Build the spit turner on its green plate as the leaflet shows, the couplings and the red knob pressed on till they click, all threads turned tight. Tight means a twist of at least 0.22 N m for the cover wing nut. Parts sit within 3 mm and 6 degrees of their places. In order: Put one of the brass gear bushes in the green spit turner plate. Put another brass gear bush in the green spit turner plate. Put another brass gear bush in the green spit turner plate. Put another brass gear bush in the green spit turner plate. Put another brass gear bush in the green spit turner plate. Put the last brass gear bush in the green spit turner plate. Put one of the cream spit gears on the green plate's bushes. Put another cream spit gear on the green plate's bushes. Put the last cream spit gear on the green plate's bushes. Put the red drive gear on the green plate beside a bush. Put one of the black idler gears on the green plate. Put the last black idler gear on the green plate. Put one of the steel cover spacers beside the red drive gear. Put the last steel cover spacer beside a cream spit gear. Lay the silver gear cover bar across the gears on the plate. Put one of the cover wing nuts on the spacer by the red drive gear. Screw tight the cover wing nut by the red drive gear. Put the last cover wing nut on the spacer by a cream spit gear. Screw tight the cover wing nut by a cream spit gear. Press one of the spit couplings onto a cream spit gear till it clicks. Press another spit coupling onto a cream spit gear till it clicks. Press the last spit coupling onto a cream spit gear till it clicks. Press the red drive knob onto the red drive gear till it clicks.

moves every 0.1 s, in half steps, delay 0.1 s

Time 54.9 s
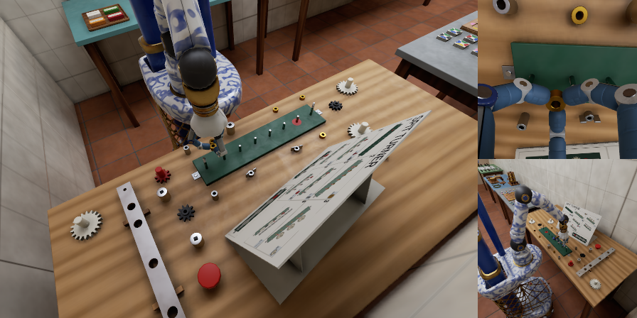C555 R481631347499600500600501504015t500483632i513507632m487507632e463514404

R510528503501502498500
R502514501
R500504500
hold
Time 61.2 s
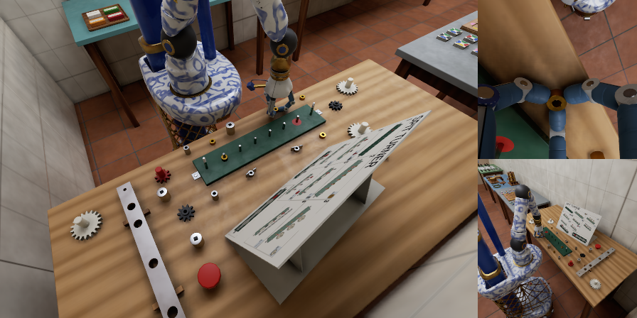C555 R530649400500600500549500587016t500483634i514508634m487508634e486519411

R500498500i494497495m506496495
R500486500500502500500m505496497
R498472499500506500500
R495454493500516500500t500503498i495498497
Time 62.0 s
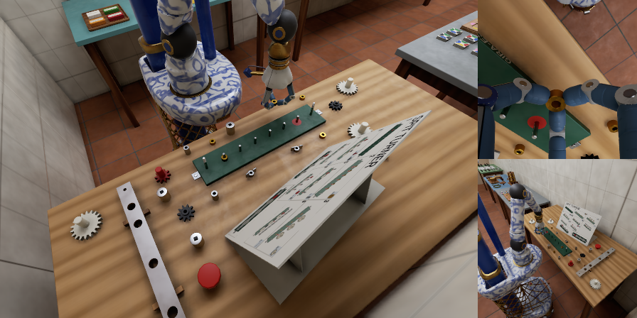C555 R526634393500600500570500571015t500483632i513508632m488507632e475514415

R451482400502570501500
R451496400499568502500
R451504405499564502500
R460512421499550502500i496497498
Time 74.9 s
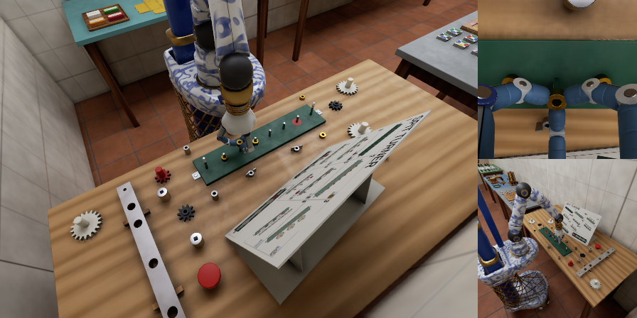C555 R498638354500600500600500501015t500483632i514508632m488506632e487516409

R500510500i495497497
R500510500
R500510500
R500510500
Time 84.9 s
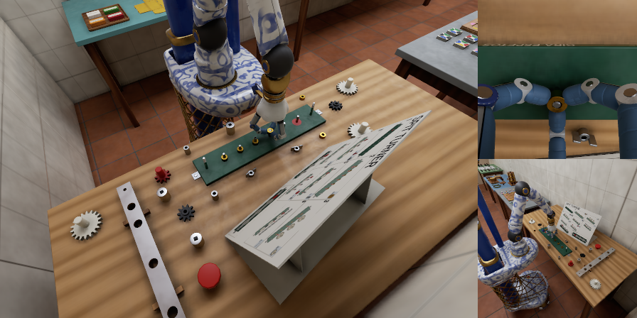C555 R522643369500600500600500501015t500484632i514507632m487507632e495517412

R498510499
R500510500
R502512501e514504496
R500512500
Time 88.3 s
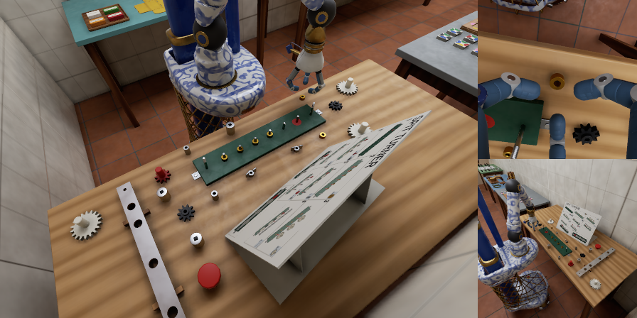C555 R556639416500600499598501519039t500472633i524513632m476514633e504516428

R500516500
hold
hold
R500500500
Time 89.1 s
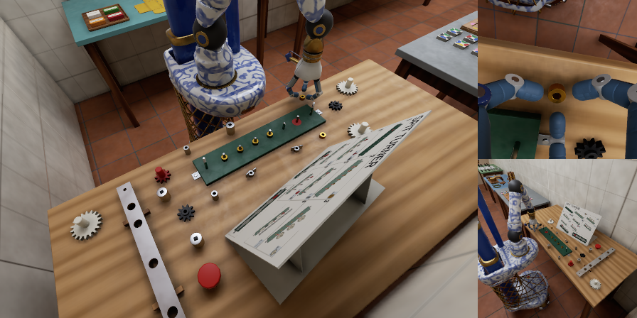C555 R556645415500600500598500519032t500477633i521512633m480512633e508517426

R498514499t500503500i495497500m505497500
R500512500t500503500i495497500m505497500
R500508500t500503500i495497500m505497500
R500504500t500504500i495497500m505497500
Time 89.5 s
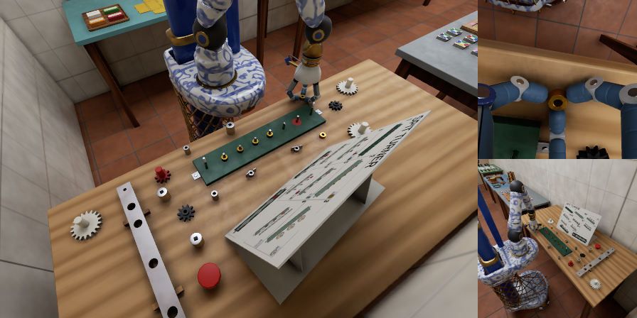C555 R556648415500600500598500519021t500481633i516509633m485509633e511519425

Rt500504500i495497500m505497500
Rt500500499i499500499m501500499
Rt500501498i496498497m504498497
Rt500503497i494497495m506497495
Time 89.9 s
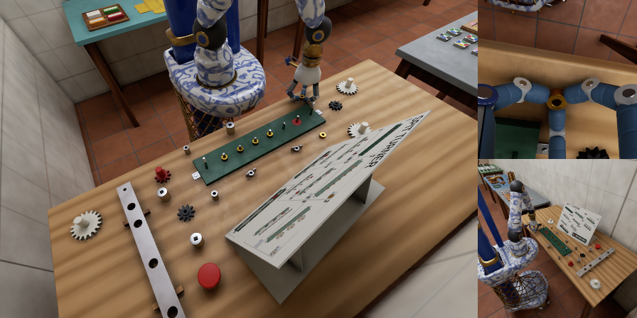C555 R556649415500600500598500519016t500482633i514508634m487507633e511519425

R500498500
R500486500
R498470499
R495452493500502500500
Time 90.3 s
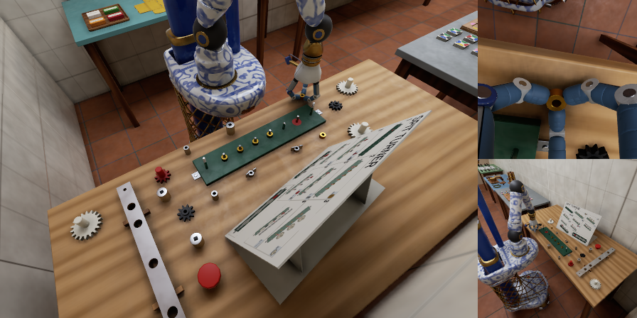C555 R556647415500600500598500519015t500483632i513507632m488507632e511519425

R491438483500504500500
R477434457500508500500
R461440427500510500500
R450460407500512500500
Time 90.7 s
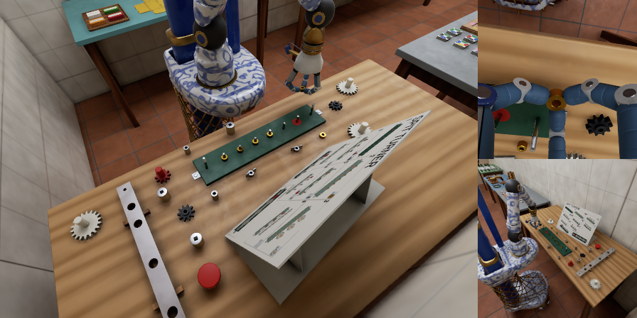C555 R552634409501600500599499515015t500483632i513507632m488507632e500514428

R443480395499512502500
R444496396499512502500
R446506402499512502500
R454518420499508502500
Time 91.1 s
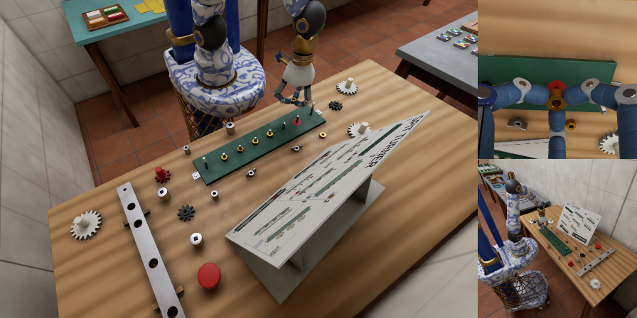C555 R540630387501600501600499506015t500483632i513507632m488507632e493513425

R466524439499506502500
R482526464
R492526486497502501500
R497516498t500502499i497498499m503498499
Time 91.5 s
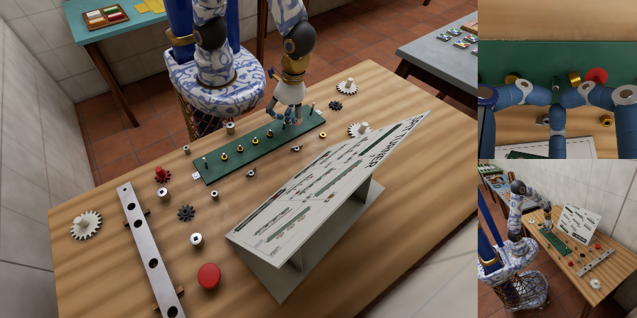C555 R534635376500600501600500502007t500485631i509505630m492505630e495515419

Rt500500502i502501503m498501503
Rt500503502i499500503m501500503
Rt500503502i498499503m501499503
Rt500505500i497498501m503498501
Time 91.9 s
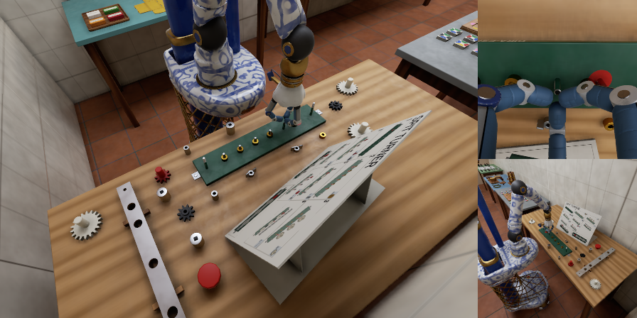C555 R534636376500600500600500502005t500487632i509505632m492504632e496515418

Rt500500501i501500500m499500500
Rt500493500i508505500m492505500
Rt500487500i513508500m487508500
Rt500485501i515509500m485509500
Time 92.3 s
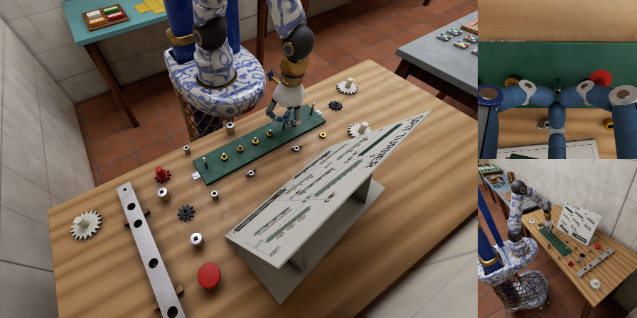C555 R534636376500600500600500502011t500485633i511506633m489506632e496515418

Ri510506500
Rt500495500
Rm497502500
hold
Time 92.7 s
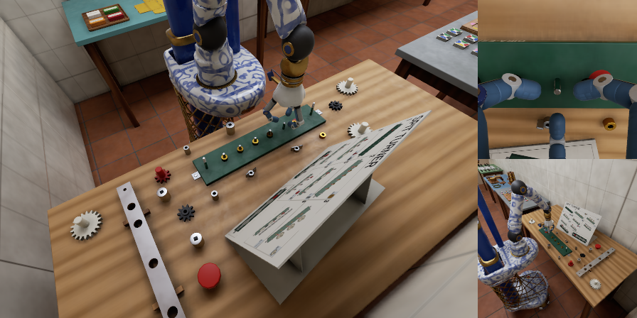C555 R534636376500600500600500502038t500473633i523514633m477513633e496515418

hold
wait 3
R502500501500490500500
R506500501500478500500
R511500504500466500500
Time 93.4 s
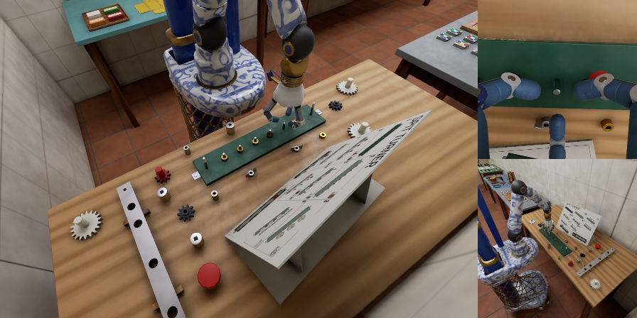C555 R534636376500600500600500507039t500473633i523514633m476514633e496515418

R515500506500456500500
R518500508500444500500
R521502508500436500500
R521502508500434500500
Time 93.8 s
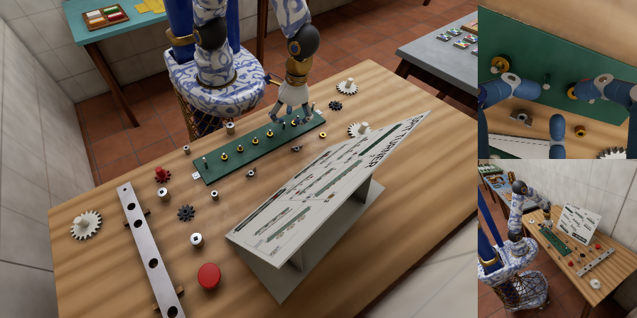C555 R538636378500600500591500542039t500473633i523514633m476514633e496515417

R519500507500438500500
R517500507501448498500
R513500505501458498500
R508500502500470500500
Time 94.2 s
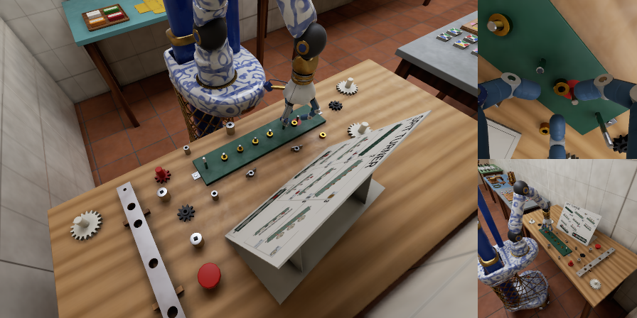C555 R541637379500600500565500576039t500473633i523514633m476514633e497516415

R505500503500480500500
hold
R502500501500498500500
hold
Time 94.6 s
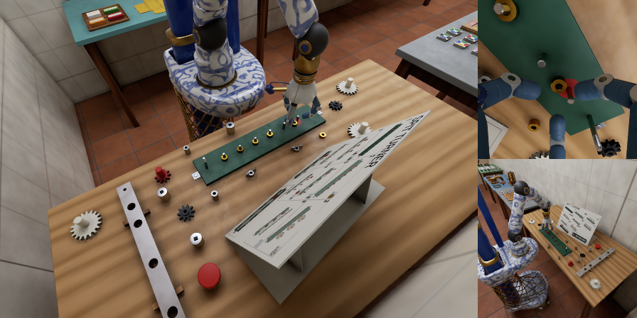C555 R542637379500600500555500584039t500473633i523514633m476514633e497516414

hold
R500508500500508500500t500504500i497498500m502499500
R502518501500512500500t500506500i496497500m504498500
R503530502500510500500t500506500i496497500
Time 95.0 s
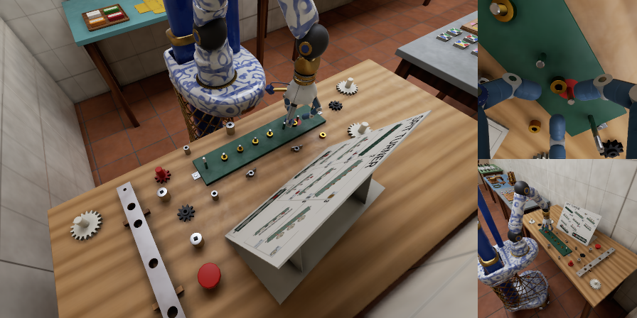C555 R543638379500600500557500582036t500475633i522513633m477513633e498517414

R501538503i495497500m504497500
R499532502t500503500i495498500m504497500
R500520500t500503500i495498500m504497500
Rt500503500i495497500m505498500
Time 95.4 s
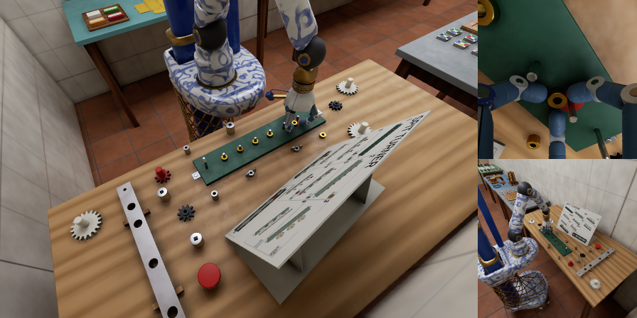C555 R543645380500600500560500580024t500480633i517510633m482510633e502519410

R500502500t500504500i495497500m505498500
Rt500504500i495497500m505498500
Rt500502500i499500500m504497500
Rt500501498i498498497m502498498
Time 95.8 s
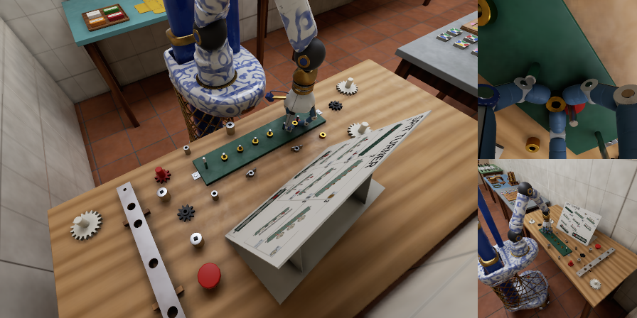C555 R543646380500600500560500580016t500483634i513508634m486508633e502520410

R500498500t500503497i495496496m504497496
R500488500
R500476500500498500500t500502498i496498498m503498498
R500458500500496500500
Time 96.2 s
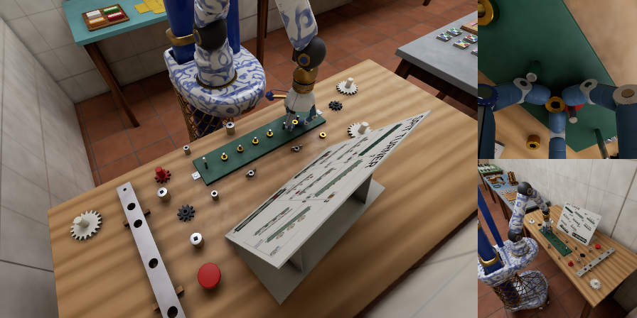C555 R543644380500600500560500580015t500483633i512507632m487508632e502519410

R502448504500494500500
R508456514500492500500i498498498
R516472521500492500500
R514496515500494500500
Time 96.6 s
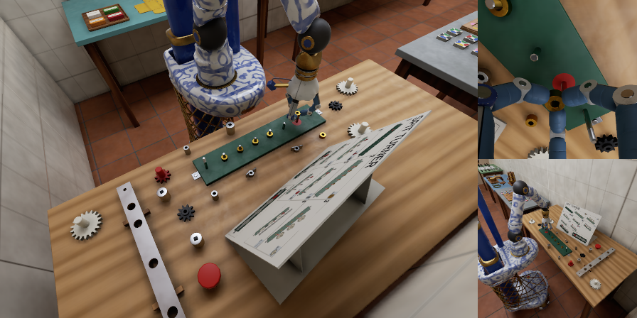C555 R544635382500600500556500583015t500483632i511507632m487508632e497516416

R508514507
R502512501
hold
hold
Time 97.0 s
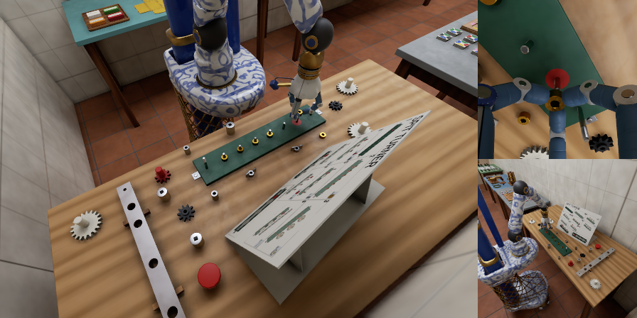C555 R546636383500600500554500584015t500483632i512507632m487508632e498516416

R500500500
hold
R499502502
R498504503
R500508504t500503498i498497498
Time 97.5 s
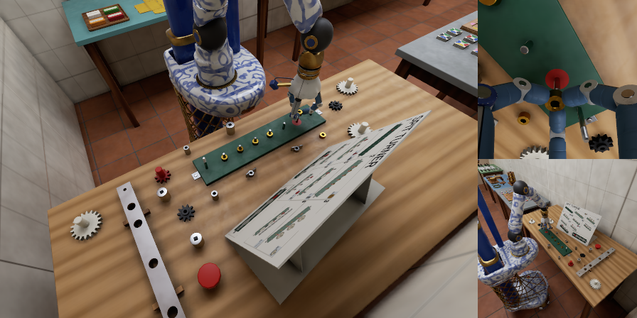C555 R546636383500600500554500584015t500483632i512507632m487508632e498516416

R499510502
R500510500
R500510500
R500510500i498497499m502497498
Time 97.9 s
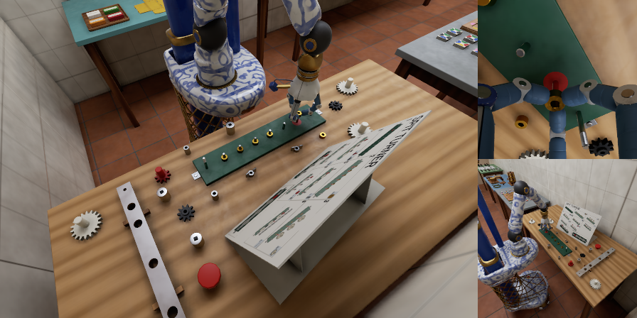C555 R546638384500600500554500584015t500483632i512507632m487508632e499517415

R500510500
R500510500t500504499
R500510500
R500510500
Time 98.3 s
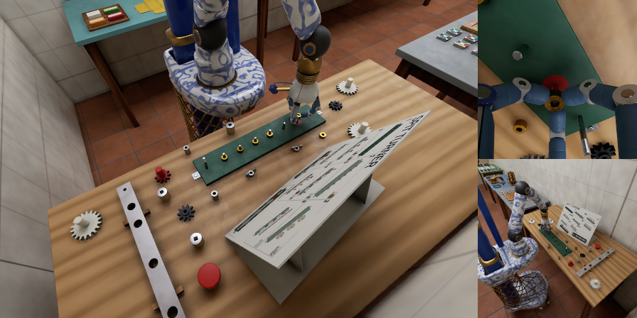C555 R546641384500600500554500584015t500482632i512506632m487507632e500518413

R500510500
R500510500
R500510500
R500510500
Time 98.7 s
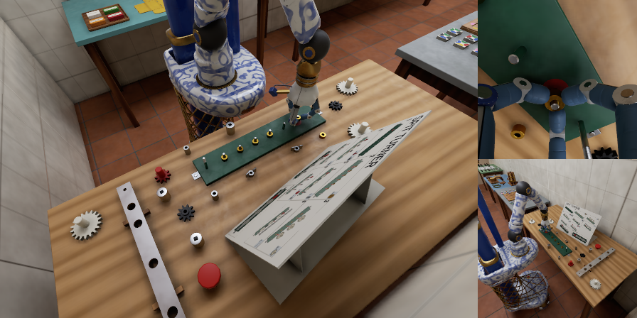C555 R546643384500600500554500584015t500483633i512507632m487507632e502518412

R500508500
R500510500
R500510500
hold
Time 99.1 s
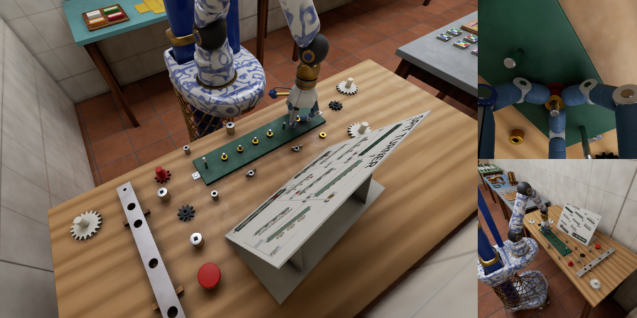C555 R546645384500600500554500584015t500483633i512507632m487507632e503519411

R500500500t500504497i497496497
Rm503497498
R500500500
Rt500504498
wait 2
R500498500i498497498
Rt500502499i499499499m501499499
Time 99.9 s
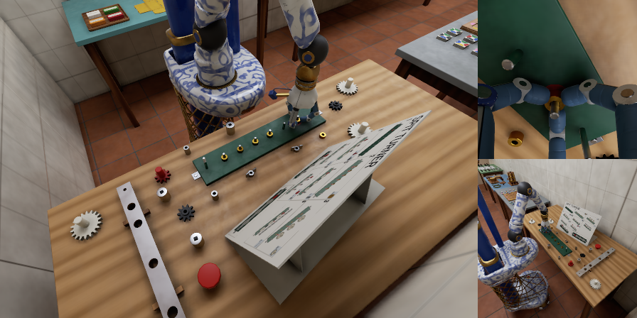C555 R546646384500600500554500584014t500483632i512506632m487507632e503520411

Rt500499500i501500500m499500500
Ri501500500m499501500
Rt500498500i501501500m498501500
R498496499t500498500i502501500m498501500
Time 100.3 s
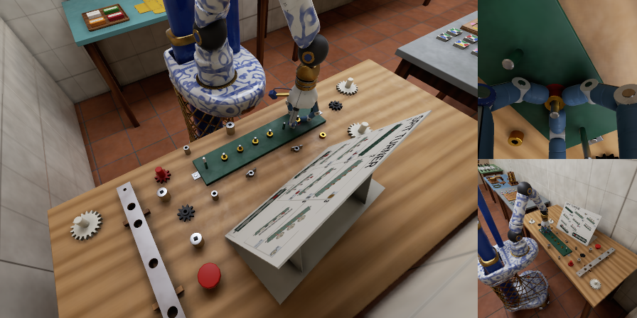C555 R546646384500600500554500584017t500481633i513507632m486508632e503519411

R498482499500502500500t500496500i504502500m496502500
R500468500500506500500t500491500i510506500m492505500
R506454497500520500500t500493500
R513446489500538500500m494503501
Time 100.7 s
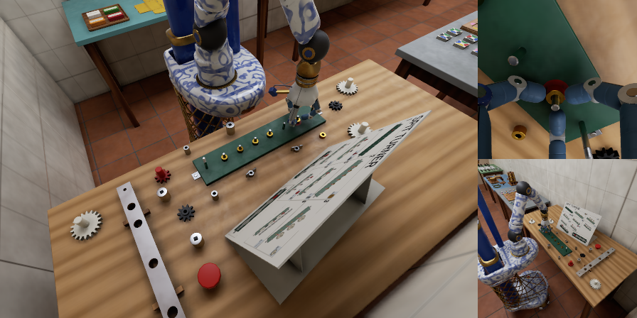C555 R546642384500600500556500583026t500477633i517509632m482510632e501518413

R529450478502554501500
R543460465502564501500
R555480456500566500500
R559496453500566500500
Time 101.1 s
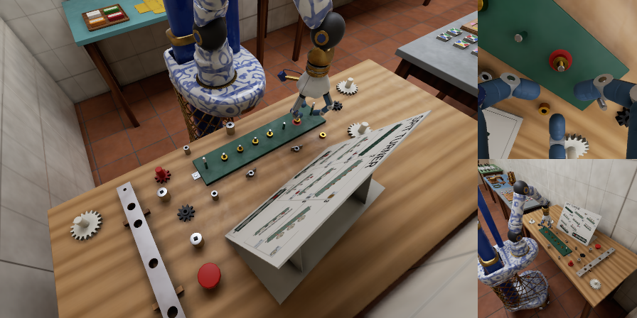C555 R552631379500600500582500557039t500472633i523513632m476513633e501517415

R555516456500560500500
R548532461500552500500
R530546476499532497500
R509554492
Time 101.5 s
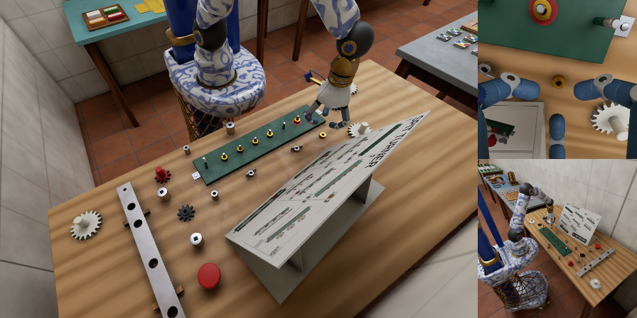C555 R564634369499600501599501515039t500472633i523513632m476513633e511524408

R500546500
R499530502
R499514502
hold
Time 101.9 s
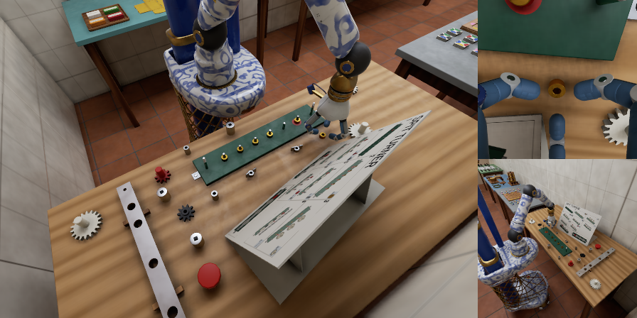C555 R565643368500600500599500510039t500472633i523513632m476513633e516528405

R500500500
hold
Rt500505500i498499500m503499500
R498508499t500507500i496498500m505498500
R498516499
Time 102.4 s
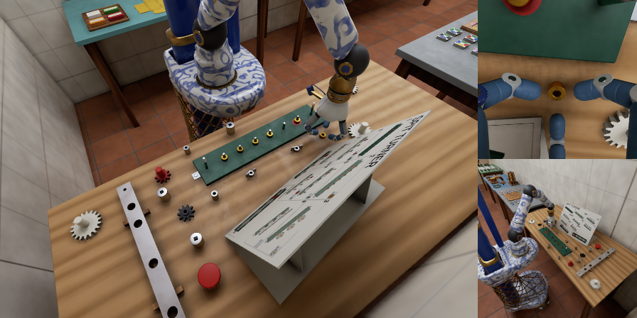C555 R565644368501600500599499510036t500475633i523513632m477513633e516528405

R498518499t500504500i496498500m505497500
R500514500i496498500m504497500
R500512500t500502500i496498500m504497500
R500508500t500503500i496498500m505497500
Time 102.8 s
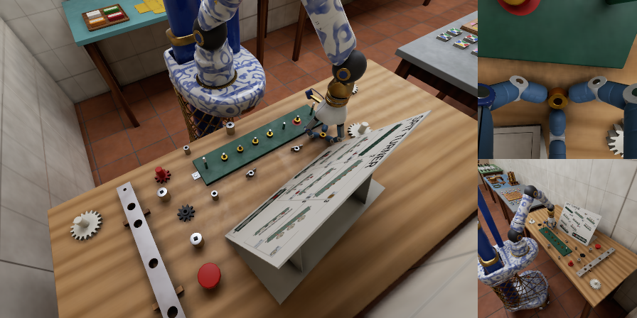C555 R565648368500600500599500510024t500480633i518511632m483510633e517529404

Rt500504500i496497500m505497500
Rt500504500i496497500m505497500
Rt500504500i496497500m502499500
R500500500t500500499i498499499m503499498
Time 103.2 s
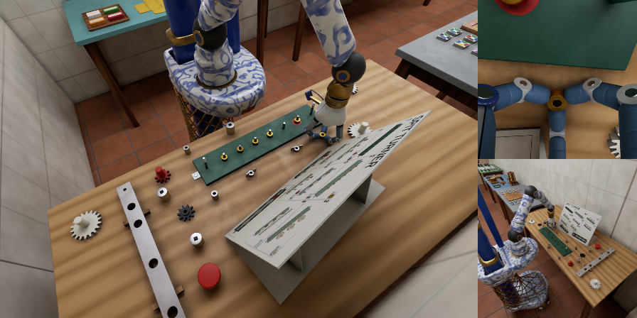C555 R565649368501600500599499510016t500483633i515508633m487507634e517530403

Rt500502497i495498496m505497495
R500498500t500503497m506496495
R500486500m505497496
R498472499
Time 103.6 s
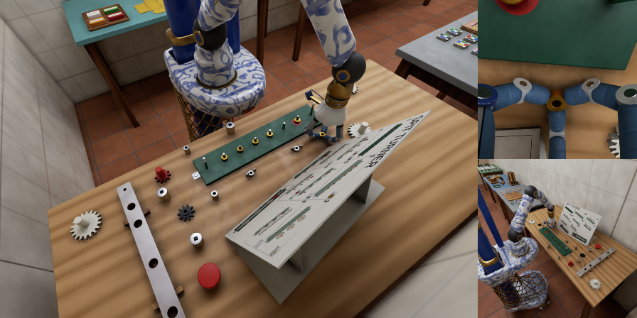C555 R565648368500600500599500510015t500483632i514508632m488507632e517530403

R493454500500502500500
R481438505499504502500
R452436511499506502500
R423444518502506501500
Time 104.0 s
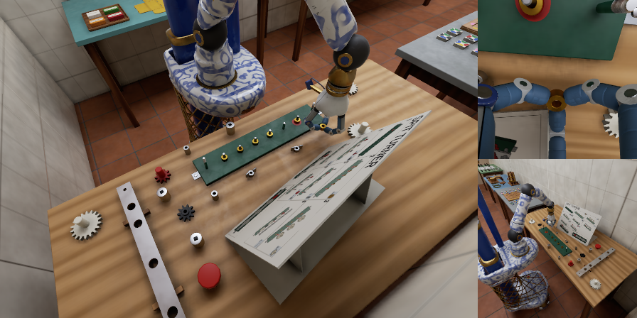C555 R562637369500600499600500508015t500483632i513508632m488507632e513525407

R402466522502506501500
R396490523502506501500
R412506521502506501500
R431514516501506503500
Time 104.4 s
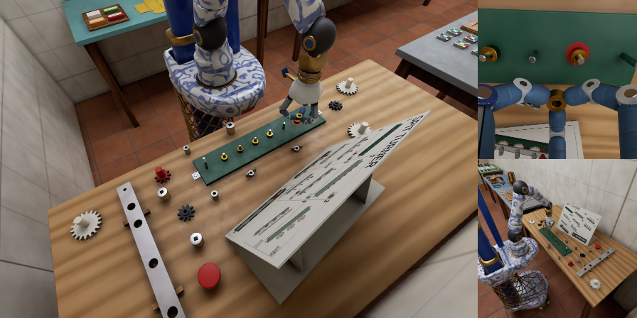C555 R542632374501600500600499504015t500483632i513508632m488507632e499516416

R457520510
R479522504
R493514500
R497506501500500500500
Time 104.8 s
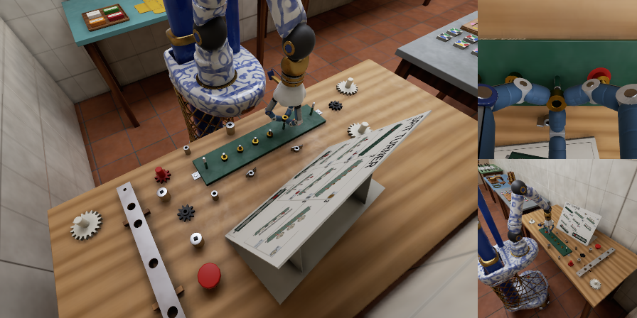C555 R534636376500600500600500502015t500483632i513508632m488507632e495515418

Ri496497497m504497498
hold
hold
R503502499
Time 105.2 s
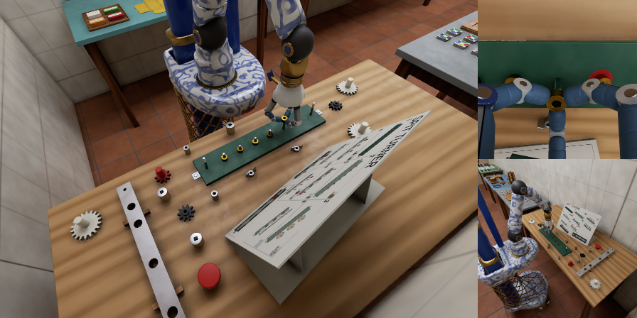C555 R533636376500600500600500502015t500483632i513508632m488507632e495515417

R504504500
R504506500
R502508501
R500510500
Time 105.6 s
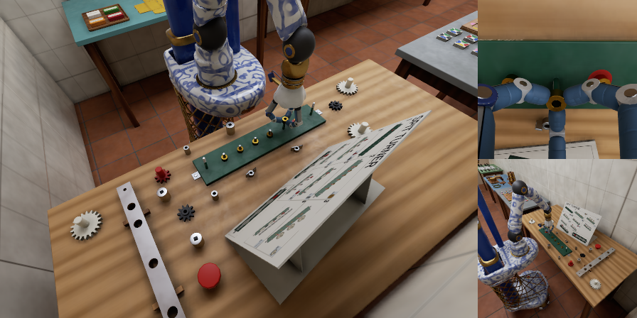C555 R534637376500600500600500502015t500483632i513508632m488507632e496515417

R500512500
R500512500
R500510500
R500510500
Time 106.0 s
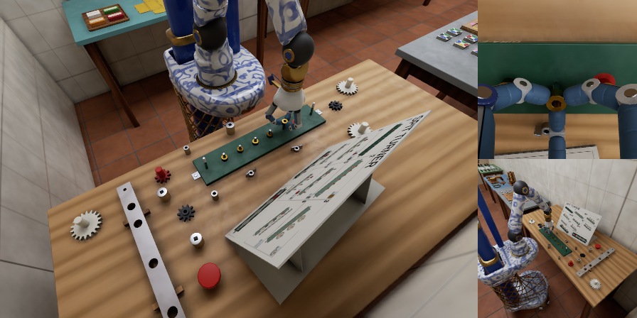C555 R534640376500600500600500502015t500483632i513508632m488507632e497516415

R500510500
R500510500
R500510500
R500510500i497497498
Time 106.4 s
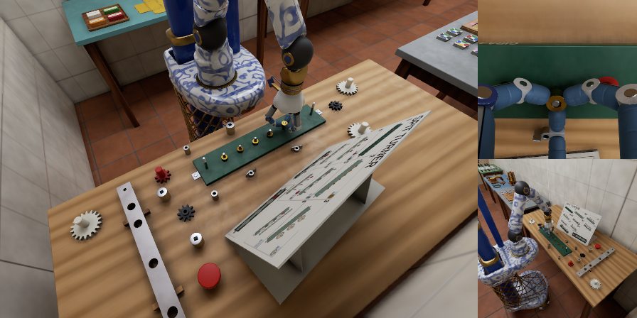C555 R534642376500600500600500502015t500483632i513508632m488507632e499517414

R500510500
R500510500
R500510500
R499510502
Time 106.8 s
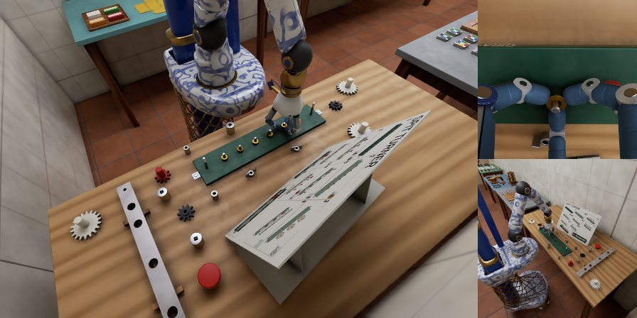C555 R534645376500600500600500502015t500483632i514507632m488507632e500518412

R499510502
R500506500
hold
R500500500
hold
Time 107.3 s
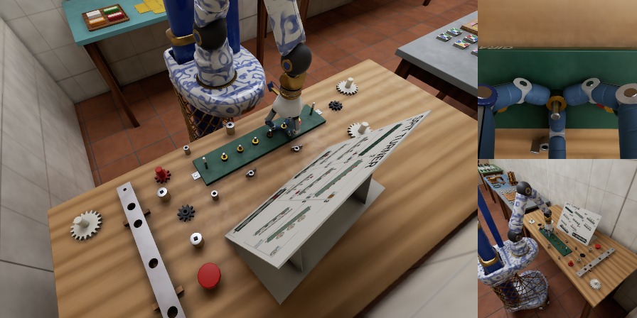C555 R534646376500600500600500502015t500483632i514507632m488507632e501518411

hold
Rm503496498
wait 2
Rt500502499i498499499m502498499
R500498500t500501500i499500500m501500500
